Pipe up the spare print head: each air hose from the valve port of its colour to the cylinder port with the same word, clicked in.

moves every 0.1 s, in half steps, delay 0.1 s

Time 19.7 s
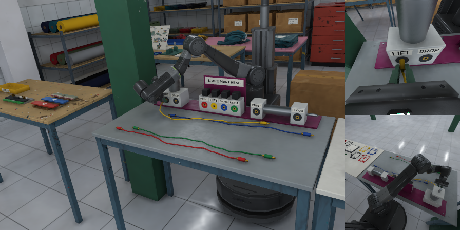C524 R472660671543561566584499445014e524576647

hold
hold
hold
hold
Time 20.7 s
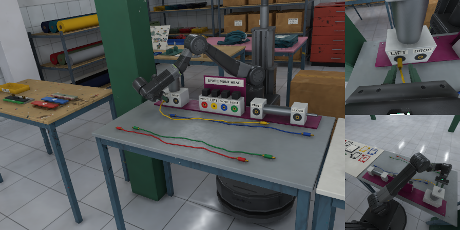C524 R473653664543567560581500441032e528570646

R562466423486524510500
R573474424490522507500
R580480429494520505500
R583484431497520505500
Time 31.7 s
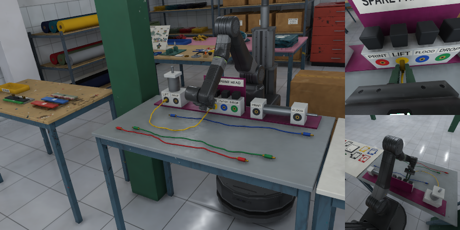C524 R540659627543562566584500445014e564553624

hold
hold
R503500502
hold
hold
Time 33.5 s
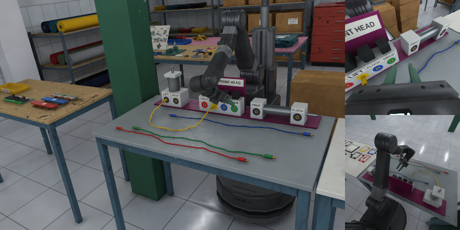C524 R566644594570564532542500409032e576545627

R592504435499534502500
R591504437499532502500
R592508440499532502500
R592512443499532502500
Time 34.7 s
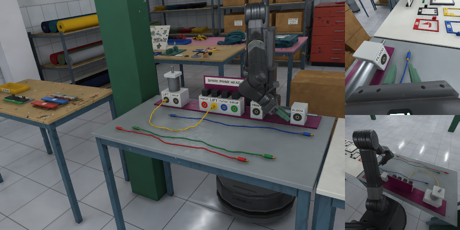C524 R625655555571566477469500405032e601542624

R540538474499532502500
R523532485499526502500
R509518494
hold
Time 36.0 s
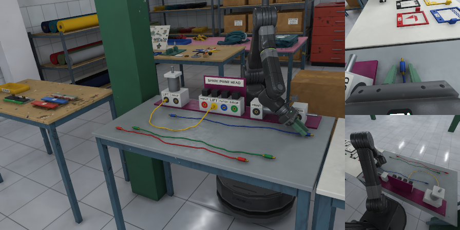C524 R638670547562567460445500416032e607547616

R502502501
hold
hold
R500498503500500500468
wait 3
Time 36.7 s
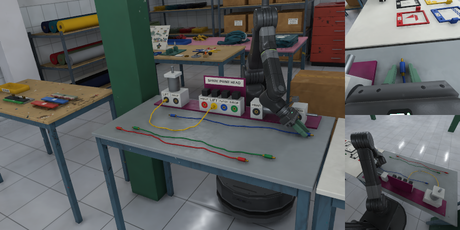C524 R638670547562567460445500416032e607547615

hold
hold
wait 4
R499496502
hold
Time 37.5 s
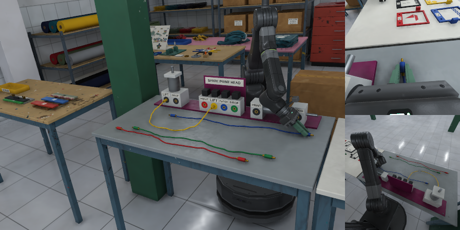C524 R638670546562567460445500416014e607547615

hold
hold
R499486504500496500500
R499474504500490500500
R497470505499480502500
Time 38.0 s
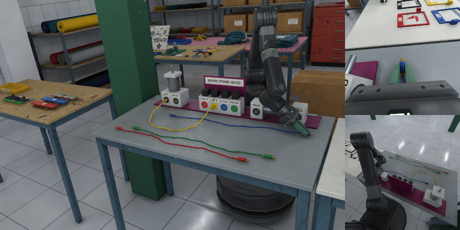C524 R638666547564567463450500413014e607546617

R495474507500470500500
R495478507500464500500
R494480508500462500500
R491480509500462500500
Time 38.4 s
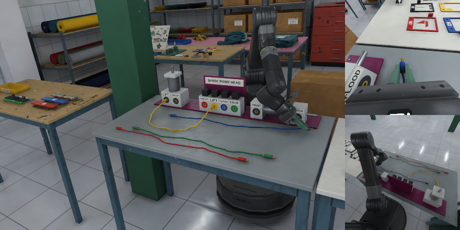C524 R637662548571568479472500404014e606547616

R490482507500464500500
R489484509500464500500
R489486509500464500500
R489488509500464500500
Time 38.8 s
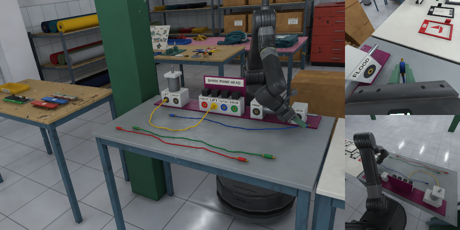C524 R634659549574568499499500400014e605550612

R487490511500464500500
R487490511500464500500
R489492512500464500500
R489494512500464500500
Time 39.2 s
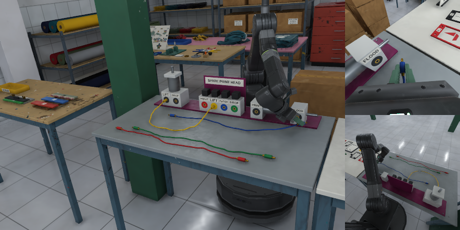C524 R631657551570568522529500404014e605554607

R488494514500464500500
R490496515500464500500
R491498516500464500500
R492500519500464500500
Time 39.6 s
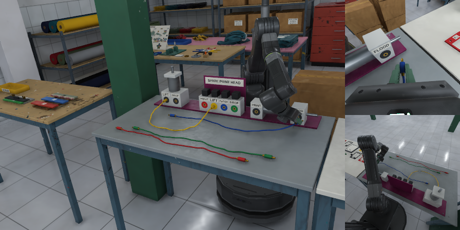C524 R629657553563568538551500414014e607558603

R493500520500464500500
R495502521500464500500
R497504522500464500500
R498504523498464499500
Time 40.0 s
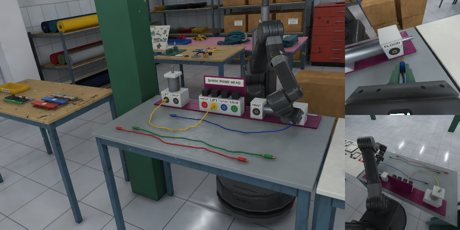C524 R628658557551568553572500431014e610561600

R503504524500466500500
R505504523500476500500
R508504520500488500500
R502502514
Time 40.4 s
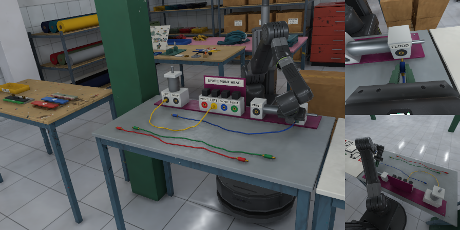C524 R629659562540568562584500446014e615562600

R501500506
hold
hold
R506498509
R512498518
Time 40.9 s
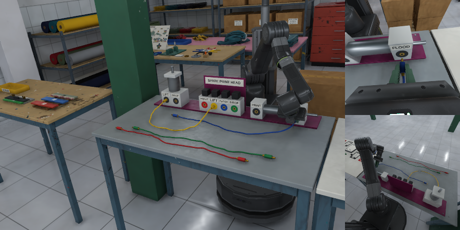C524 R630659563540568562584500445014e615561600

R512498521497500500500
R512498518
R510498517
R508498516
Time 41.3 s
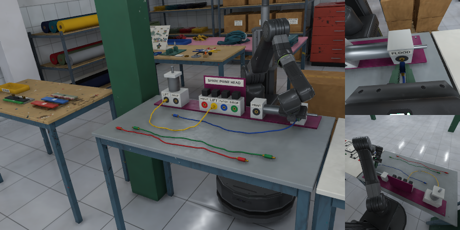C524 R632659566540569560584500445014e616559603

R511496520503500500500
R514496522504498498500
R514496522
R516496526506500495500
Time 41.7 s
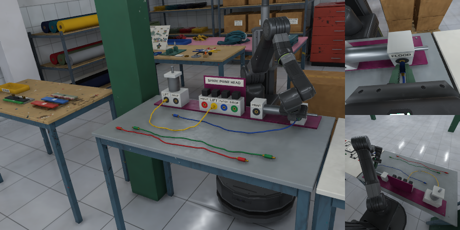C524 R633659568539570560584500446014e617557604

R518498530
R518498533
R520498531508498496500
hold
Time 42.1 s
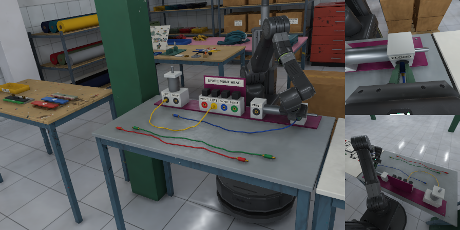C524 R634659569539569560584500446014e617557605

hold
R505498511505500496500
R497498498504500498500
R496498495501500498500
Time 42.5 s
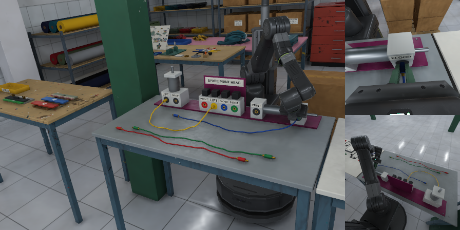C524 R634659569539569561584500446014e617558604

R496498495
hold
hold
R500498500
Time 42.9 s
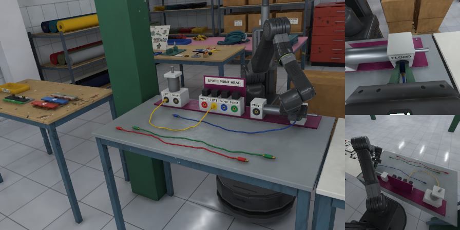C524 R634659569540568562584500446014e617558603

R502498504500500500518
hold
hold
hold
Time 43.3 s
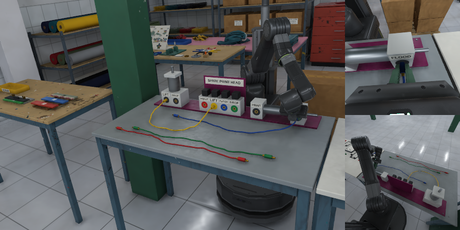C524 R634659569540568562584500446024e617558603

hold
hold
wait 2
R488482496
R474466489499496502500
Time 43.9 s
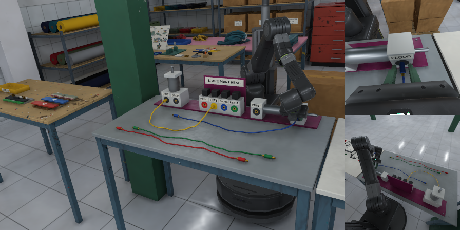C524 R633658568540568562584500446032e617558603

R450456494500482500500
R428452505500470500500
R410456517500466500500
R402464528500466500500
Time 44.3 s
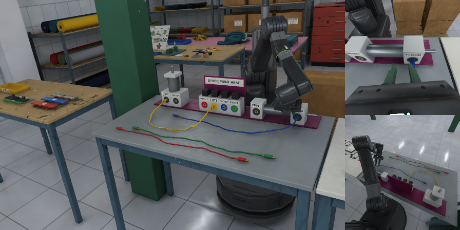C524 R616648569525568569594500465032e613556605

R397474538500468500500
R397480542500468500500
R396486546500470500500
R398488548500474500500
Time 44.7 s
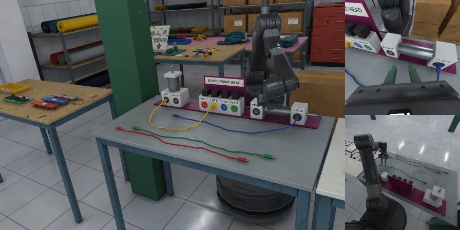C524 R593644577510568572599500487032e607552609

R398492550502474501500
R400496552502474501500
R400498552499476502500
R400502554499476502500
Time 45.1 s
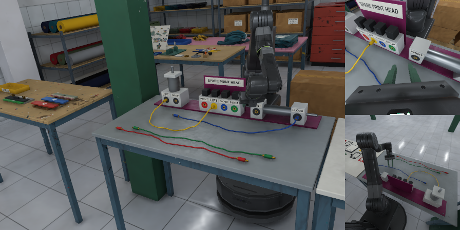C524 R571643588497568573600500505032e600549614

R400504554500476500500
R403506554500476500500
R403508554499476502500
R402508555499476502500
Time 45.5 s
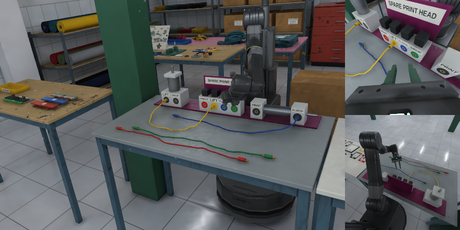C524 R550644599484568571598500522032e593546619

R404510557500476500500
R405514555500476500500
R405516555499476502500
R406518556499476502500
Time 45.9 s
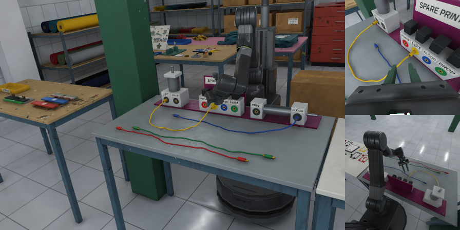C524 R532647609474568568593500536032e585544624

R406522556499474502500
R407524555499472502500
R410528554499470502500
R413534554500468500500
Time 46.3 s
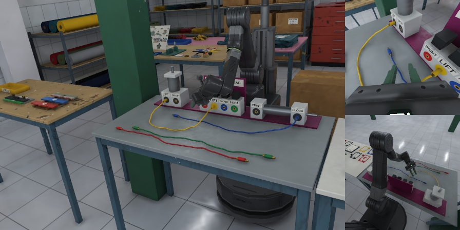C524 R511652620460568562584500554032e576544629

R417540551500466500500
R424544544499464502500
R447540533499468502500
R471532521499476502500
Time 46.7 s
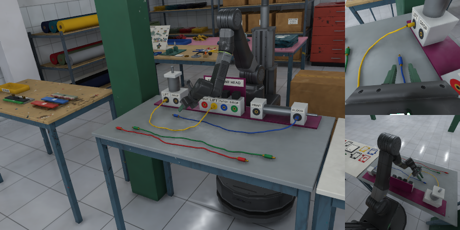C524 R495660630447568551569500573032e566546633

R489518509499486502500
R498506503
hold
hold
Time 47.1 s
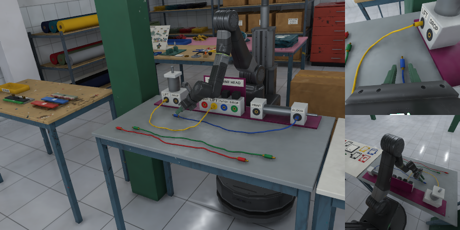C524 R493663631443568547564500577032e564547634

hold
hold
R504498501
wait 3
R491514509
R480530518
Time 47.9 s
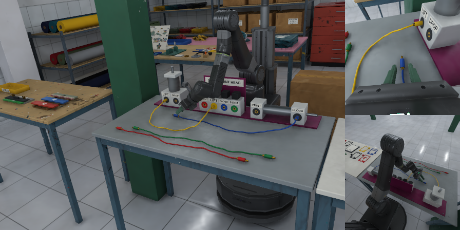C524 R493664631443568547564501577032e563547633

R479530519
R485520514500498500500
R494512508
R498508506
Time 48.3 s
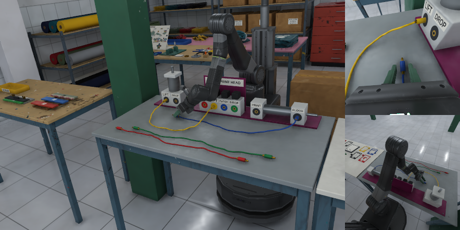C524 R489669634443568547563500577032e558551633

R498502503
hold
hold
R503498500500500500468
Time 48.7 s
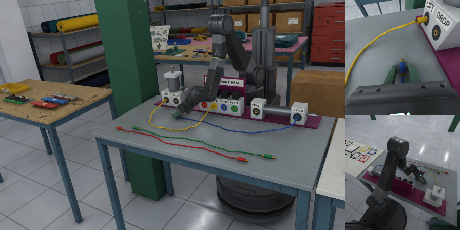C524 R489670634443568547563500577032e557551633

hold
hold
hold
hold
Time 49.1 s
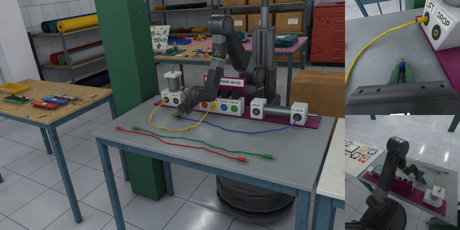C524 R489670634443568547563500577014e557551633

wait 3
R499484494
R496466485500504500500
R500454476500516500500
R506450467500528500500
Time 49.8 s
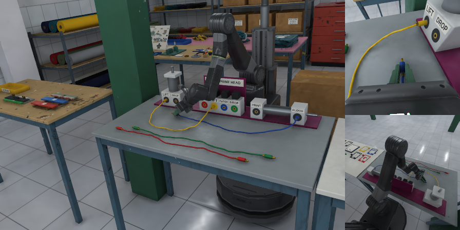C524 R488663630447568551569500572014e561549633

R515452464500534500500
R524458463500536500500
R532466462500536500500
R541472460500536500500
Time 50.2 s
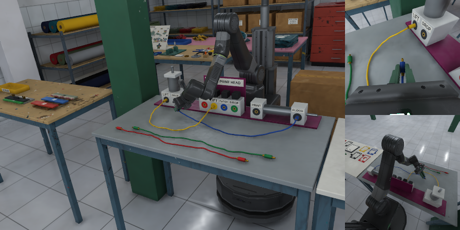C524 R494654622462568563586501551012e565550628

R545478461500536500500
R549482461500536500500
R554486462500536500500
R557490464500536497500
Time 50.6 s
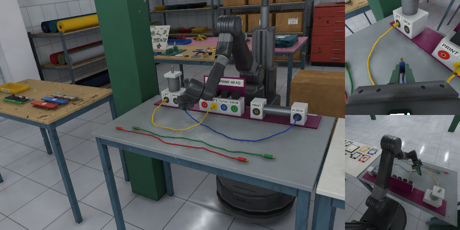C524 R505651613481568571597500526013e567553622

R562494468498538499500
R565496470500538500500
R567500474500536500500
R567504479500536500500
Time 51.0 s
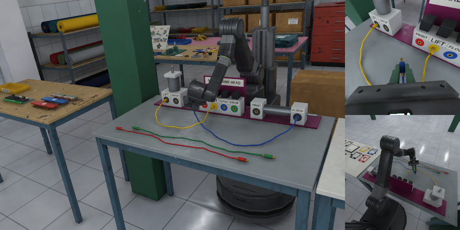C524 R517651607498568573600500502014e569555617

R568506484500536500500
R569510490498536499500
R568512497498538499500
R565514505498538499500
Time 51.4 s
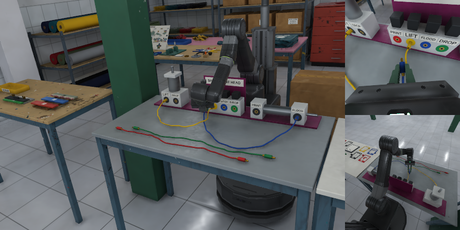C524 R534653605521569570596500471014e571555616

R564516513498536499500
R561518521500536500500
R555518529500530500500
R548518536500524500500
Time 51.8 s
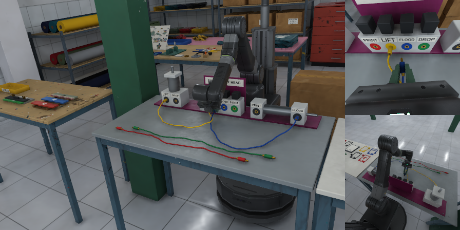C524 R546658610537569563586500449014e572553619

R534512531
R519508521498504499500
R509502511
hold
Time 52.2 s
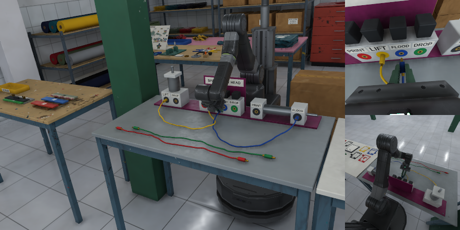C524 R550659614540569561584500445014e572551621

hold
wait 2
R504500505494500505500
R507500510489500509500
R508498513491500506500
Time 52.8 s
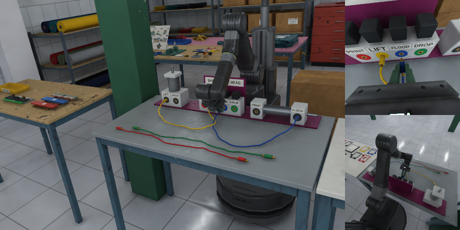C524 R551659615537573557584500445014e574548624

R506498512
R508500513
R511500515
R512498518
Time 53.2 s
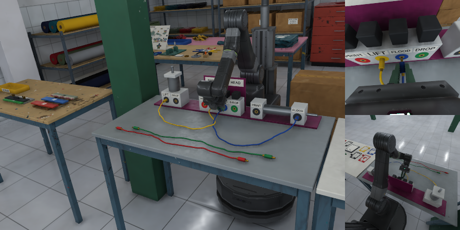C524 R553659618537574556584500445014e575546626

R510498514
R508498513
hold
hold
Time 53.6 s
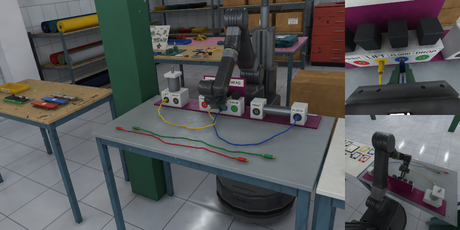C524 R553660619537575556584500445014e576545627

hold
R506498512
R510498517
R514498522504498498500
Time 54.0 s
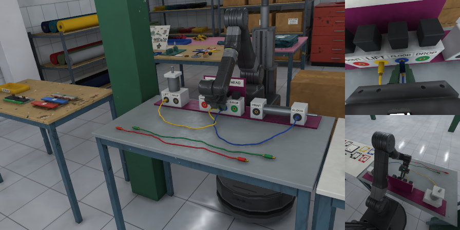C524 R554660619536575555584500445014e576545628

R518498527507500497500
R520498531508500496500
R518498530
hold
